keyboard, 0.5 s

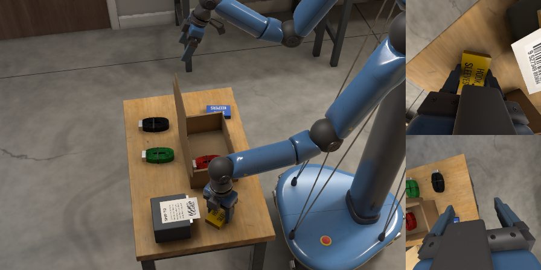R -84 1141 1434, -42 91 -5, -11 0 99, 94. L 35 1336 859, 0 100 0, -82 0 57, 54. Base. Camera 1351, -1 75 67, 100 1 0

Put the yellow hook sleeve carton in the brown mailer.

L> a1 r61 w22 i4 e5 j2 x2
